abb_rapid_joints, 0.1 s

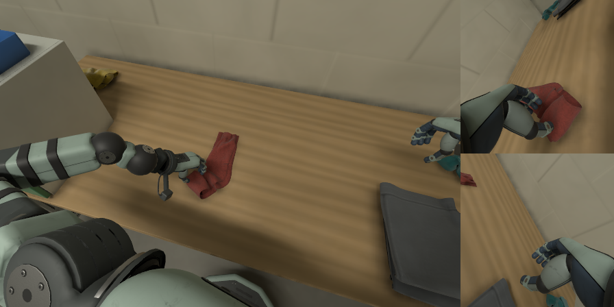R joints 147 29 16 97 12 -21 -45, 575 -236 253, -1 0 -100, 90 43 -1, 36, tips 13 15 104, 18 63 106, 3 63 105, -11 64 102. L joints 127 96 36 137 39 21 -89, 369 275 69, 5 -2 -100, -89 45 -6, 36, tips 12 -16 104, 18 -65 105, 4 -65 105, -11 -64 102. Torso joints 728. Base. Head 26 54. Camera 119 32 651, 52 25 -82, 43 -90 0
T_ROB_R: MoveAbsJ [146.9,28.9,15.9,96.7,12.4,-20.5,-44.8], vmax, fine, tool0;
T_ROB_R: g_MoveTo 35.5;
T_ROB_R: Set_thumb [12.6,15.0,104.4];
T_ROB_R: Set_index [18.0,63.1,105.5];
T_ROB_R: Set_middle [3.1,63.3,105.1];
T_ROB_R: Set_ring [-10.5,64.1,102.2];
T_ROB_L: MoveAbsJ [126.8,95.9,36.3,137.2,38.7,21.2,-88.6], vmax, fine, tool0;
T_ROB_L: g_MoveTo 36.2;
T_ROB_L: Set_thumb [12.5,-15.7,104.4];
T_ROB_L: Set_index [17.8,-64.6,105.1];
T_ROB_L: Set_middle [3.6,-64.6,105.1];
T_ROB_L: Set_ring [-10.9,-63.8,102.3];
Set_torso [728.5];
Set_base [0.0,0.0,0.0];
Set_head [25.8,54.5];

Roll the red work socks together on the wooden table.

T_ROB_R: MoveAbsJ [146.8,28.9,15.9,96.7,12.4,-20.6,-44.8], vmax, fine, tool0;
T_ROB_R: g_MoveTo 35.8;
T_ROB_R: Set_thumb [12.8,14.8,104.4];
T_ROB_R: Set_middle [3.2,63.3,105.1];
T_ROB_R: Set_ring [-10.5,63.6,102.2];
T_ROB_L: MoveAbsJ [123.8,101.8,34.1,138.7,32.2,24.3,-96.3], vmax, fine, tool0;
T_ROB_L: g_MoveTo 32.4;
T_ROB_L: Set_thumb [12.5,-18.2,104.4];
T_ROB_L: Set_index [17.9,-62.2,105.1];
T_ROB_L: Set_middle [3.5,-61.5,105.1];
T_ROB_L: Set_ring [-10.9,-61.5,102.2];
Set_base [0.1,0.1,0.0];
